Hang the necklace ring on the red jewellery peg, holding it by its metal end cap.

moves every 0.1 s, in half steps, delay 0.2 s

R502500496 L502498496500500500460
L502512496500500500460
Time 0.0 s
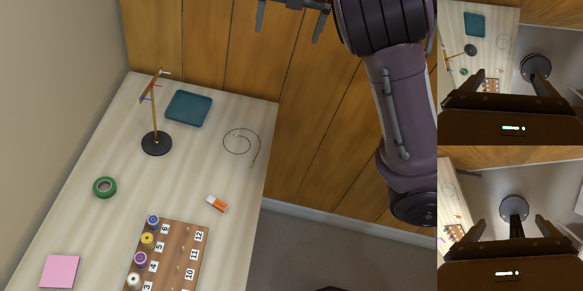C553 R651608386500600500598500478110e702546327 L546619417500600500598500478110e551553340

L502532493500502500460e488506495
L501560489500504500500e472516490
L498584486501506501500e454532493
L498598486501506499460e446542497
L500598484501506499460
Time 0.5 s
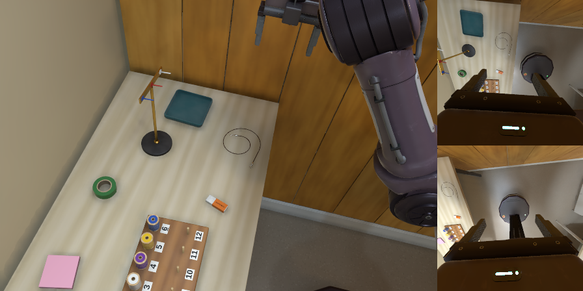C553 R651608386500600500598500478110e702546327 L546629415500600500597500476095e547555339

L501598486500506500460
L501598486501506501465
L501598489501506501500
R503498497 L501598489500506500500
L499600487500506500500
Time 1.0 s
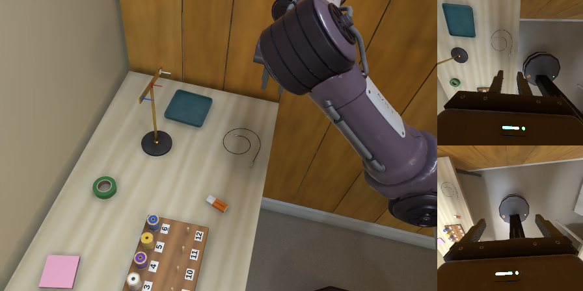C553 R651608386500600500598500478110e702547327 L545658412500600500595500470024e534567339

L499600490500506500500e480540526
L499600490501506501500e485540529
L501598489501506501500e485544529
L501598489501506499500e487552533
L501598492501506499500e489554536
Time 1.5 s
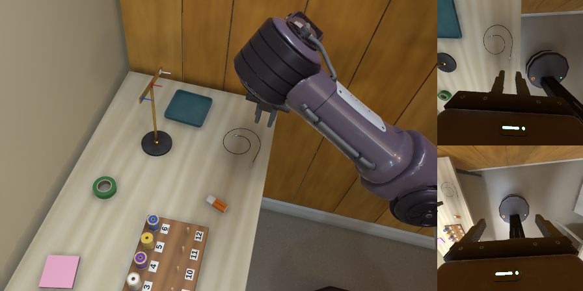C553 R651608386500600500598500478110e702547327 L545687410500600500594500465024e527579346

L500586494501506501500e492546531
L500566494e497538527
L500544497
L502528496501502499500
L503514497
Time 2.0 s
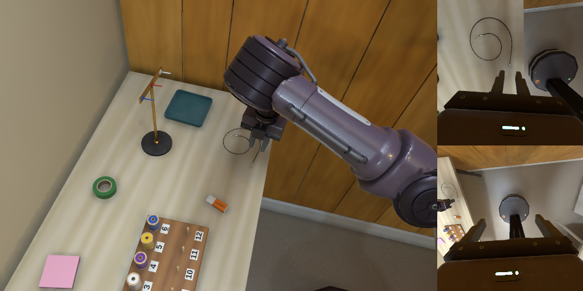C553 R651608386500600500598500478110e702546327 L544710409500600500592500460024e525592354

L501504499
L500500497
hold
hold
hold
hold
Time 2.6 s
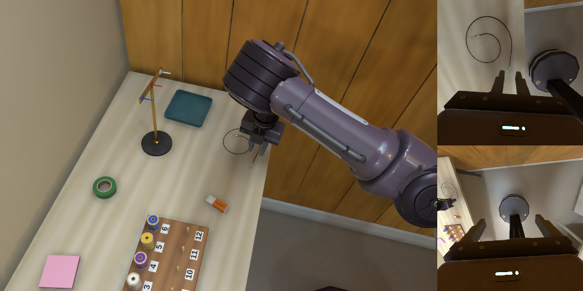C553 R651608386500600500598500478110e702546327 L544714409500600500591500460024e525594355

hold
L503496495
hold
L500496494
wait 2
L501512499
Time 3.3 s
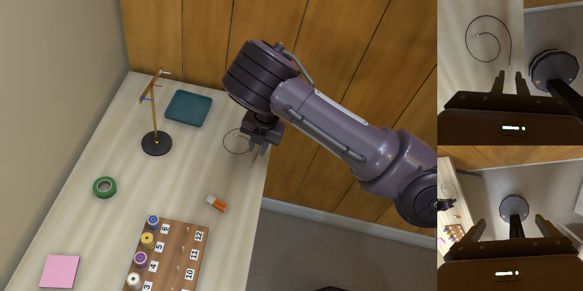C553 R651608386500600500598500478110e702546327 L545714408500600500591500460024e524594355

L499530499
L497546497
L500552497500502500500
L500544497
L501530499
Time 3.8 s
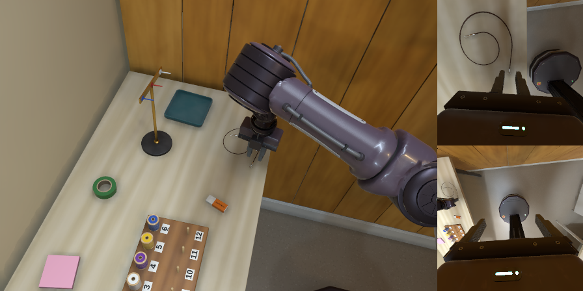C553 R651608386500600500598500478110e702546327 L544722408500600500591500459024e525598358

L503516497
L500508497
hold
L501500499
hold
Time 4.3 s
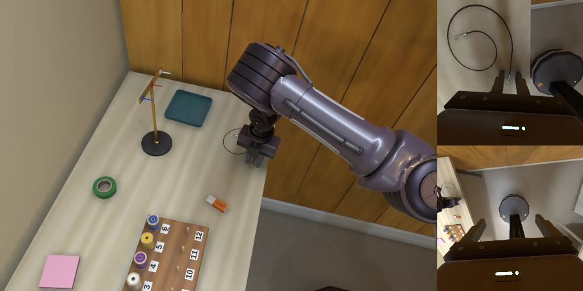C553 R651608386500600500598500478110e702546327 L544728408500600500591500459024e527601362

hold
L501500499500500500476
L501498499
hold
L501498499
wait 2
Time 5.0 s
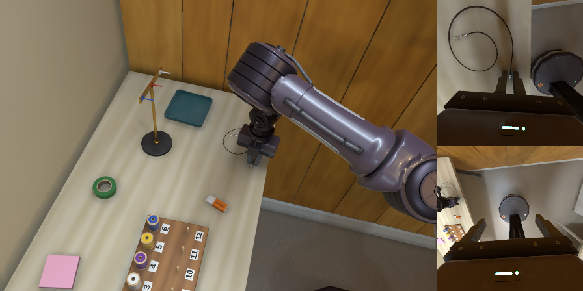C553 R651608386500600500598500478110e702546327 L544728409500600500591500459006e527601363

hold
hold
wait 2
L499484499503498500500
L496468498506494500500
L493462501513486499500e479490458
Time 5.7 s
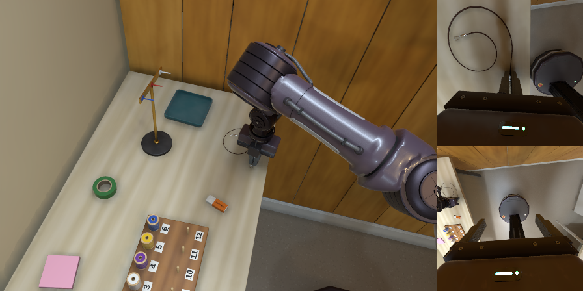C553 R651608386500600500598500478110e702546327 L544728409500600500591500459003e527601363

L492464499519480497500e482476452
L491464502523476496500e488468457
L487462503526474496500e491464454
L484462503526474496500
L483466502526474496500
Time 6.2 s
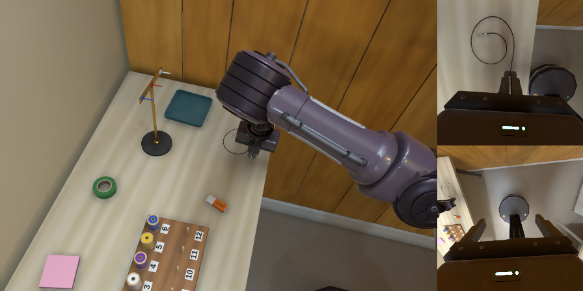C553 R651608386500600500598500478110e702547327 L542720409502599514596502473003e522596351

L480466502526472496500
L480464502526474496500
L480464502526474496500
L480466502526474496500
L479466503524474497500
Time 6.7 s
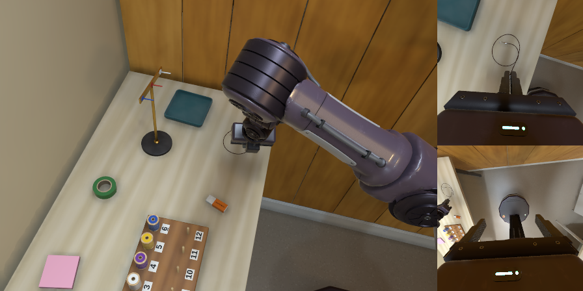C553 R651608386500600500598500478110e702547327 L536709411498592540600501502003e524584342

L477464501524474497500
L477464501526474496500
L477466501526474496500
L476466500526474496500
L473466500526474496500e502494490
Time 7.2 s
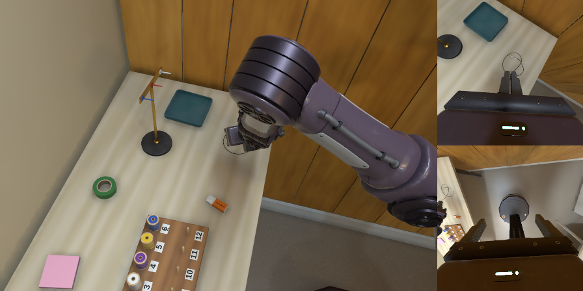C553 R651608386500600500598500478110e702547327 L530700412489580559596494527003e525578335

L473466500526474496500
L475466498526474496500
L473466500526472496500
L473466500524472497500
L475468498524474497500
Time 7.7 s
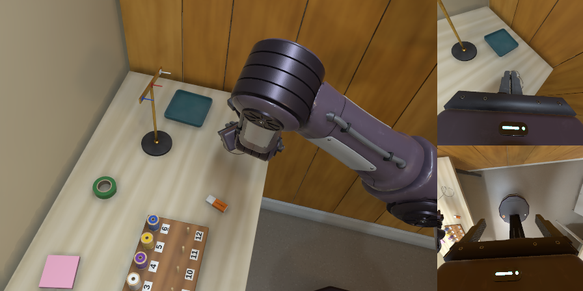C553 R651608386500600500598500478110e702547327 L522691413475564572586480548003e526576331

L472468498526474496500
L470466497527474497500
L470466497527474497500
L472468498526474496500
L470468497524474497500
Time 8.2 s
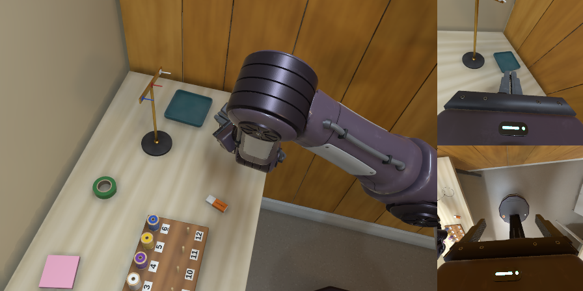C553 R651608386500600500598500478110e702547327 L515683413459549577572465560003e524578328

L470468497524472497500
L470468497526472496500
L469470495526474496500
L469470495524474497500
L469470495524474497500
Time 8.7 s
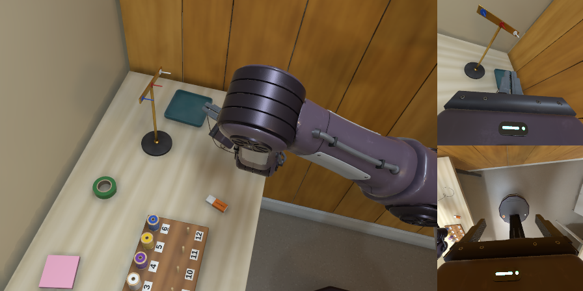C553 R651608386500600500598500478110e702547327 L505673413439531573551445566003e522582327

L469470495527474497500
L469472495526474496500
L466474495526472496500
L468476494526472496500
L468478497524474497500
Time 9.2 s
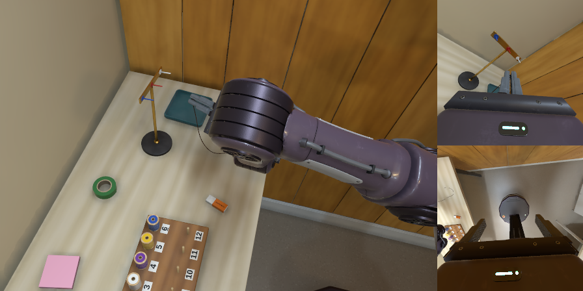C553 R651608386500600500598500478110e702547327 L495666412423518561532428561003e519588327

L470482497521476497500
L473488500519480497500
L473492503511488501500
L471496507
L476498506500500500500
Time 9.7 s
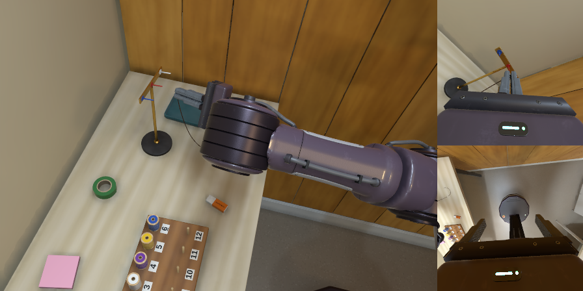C553 R651608386500600500598500478110e702547327 L487662412412510546517416551003e516596327

L486500502
L492500499
L497498500
R503500497 L500498497
hold
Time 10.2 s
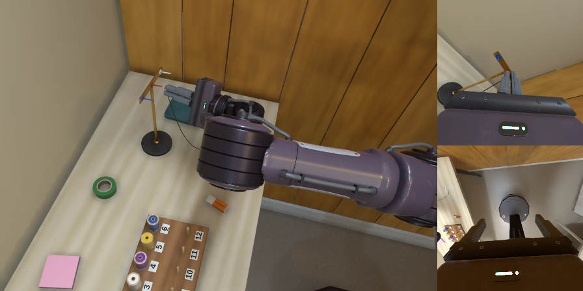C553 R651608386500600500598500478110e702547327 L481662414411509545517415550003e515601324

hold
hold
hold
L501498499
hold
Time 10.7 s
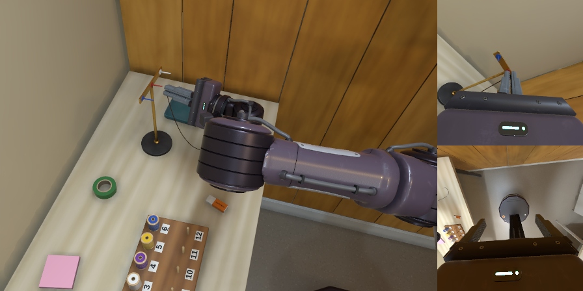C553 R651608386500600500598500478110e702547327 L481662414411509545517415550003e515601323

L503498497
hold
hold
hold
hold
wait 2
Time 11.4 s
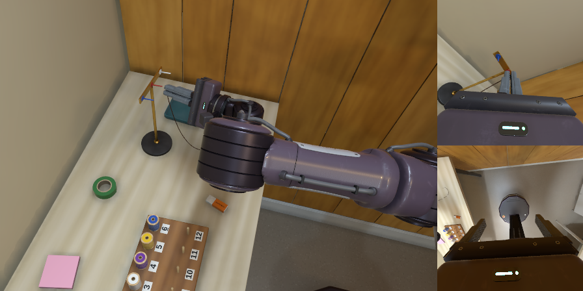C553 R651608386500600500598500478110e702547327 L481662414411509545517415550003e515601323

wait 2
L496498501
L487500506
L484502506
L484502503
L489500502
L490500501
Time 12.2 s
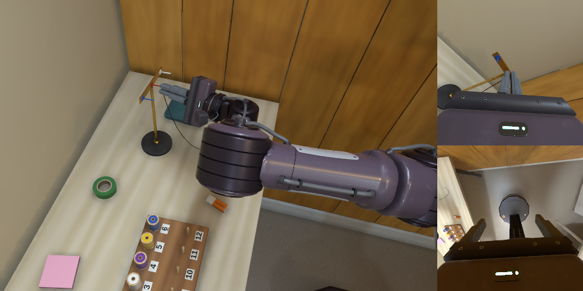C553 R651608386500600500598500478110e702547327 L477662416411509545517415550003e515602322

L493498501
L492500499
L490500501e497514497
L489500502e497518497
L490500501e499514499
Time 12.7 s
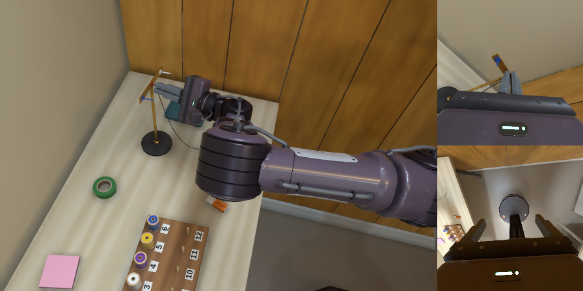C553 R651608386500600500598500478110e702547327 L474663417411509545517415550003e515604322

L494502500e497512500
L499500499
hold
hold
hold
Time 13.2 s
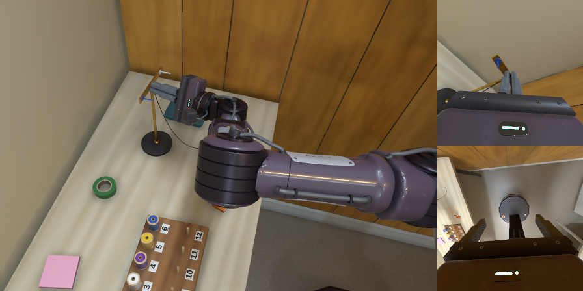C553 R651608386500600500598500478110e702547327 L472664418411509545517415550003e514607321

L502498496500500500521
hold
hold
hold
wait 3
L509496495
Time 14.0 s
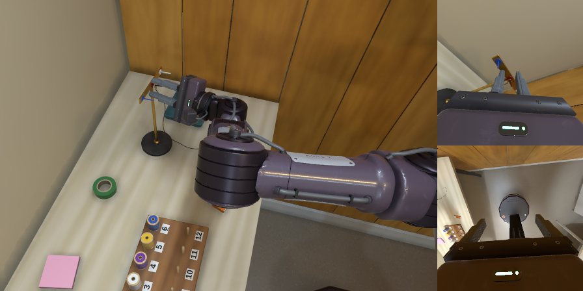C553 R651608386500600500598500478110e702547327 L472664418411509545517415551024e514607321

L519496491
L535496488
L546494483
L545494484
L536494487
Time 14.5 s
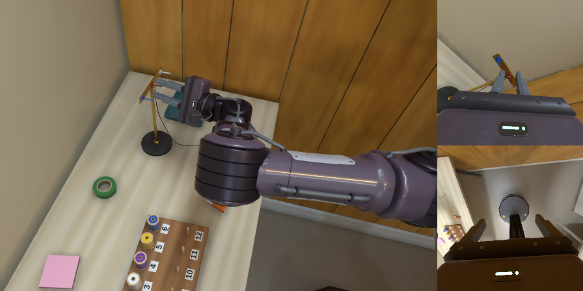C553 R651608386500600500598500478110e702547327 L476663416411509545517415551024e514606321

L529494488501500501500
L528496489
L529496490e505494541
L526496487e506488546
L525496486e510474547
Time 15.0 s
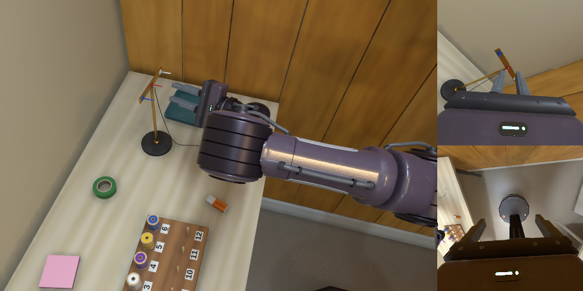C553 R651608386500600500598500478110e702547327 L485662413411509545517415550024e515601328

L526496487e513468545
L528498489500500500500e515470532
L528498489
L526496490
L526498490
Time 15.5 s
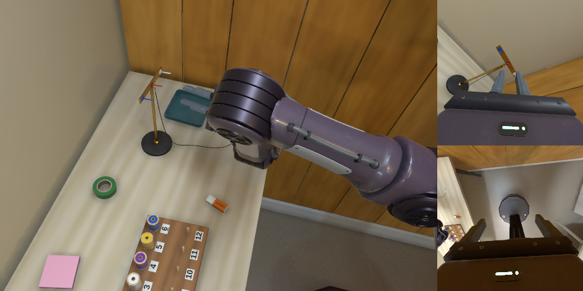C553 R651608386500600500598500478110e702547327 L492662411411509545517415550024e519593339

L529496488
L529496488
L519498491
hold
L502498496
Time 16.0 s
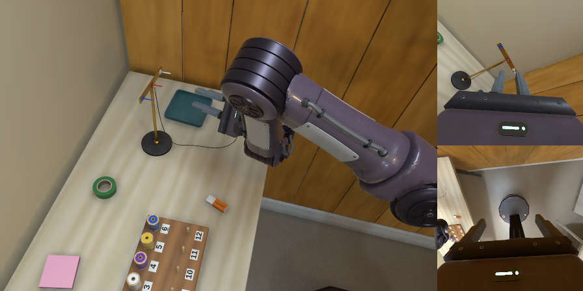C553 R651608386500600500598500478110e702547327 L500661408411509545517415550024e524586346

hold
hold
hold
hold
hold
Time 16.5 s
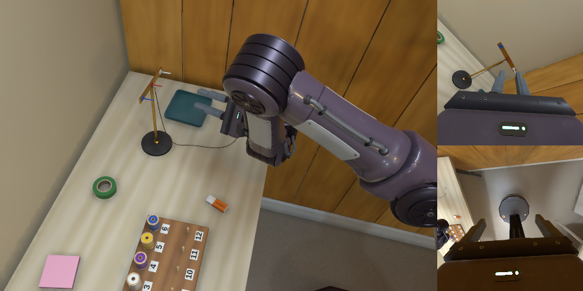C553 R651608386500600500598500478110e702546327 L500661408411509545517415550024e524586346

hold
hold
hold
hold
hold
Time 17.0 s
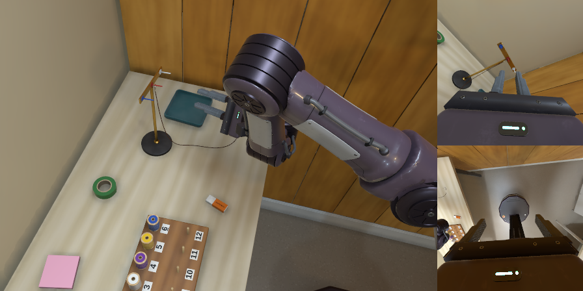C553 R651608386500600500598500478110e702546327 L500661408411509545517415550024e524586346

hold
hold
hold
hold
hold
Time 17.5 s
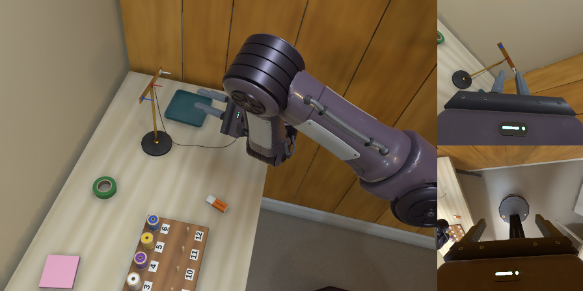C553 R651608386500600500598500478110e702547327 L500661408411509545517415550024e524586346

done
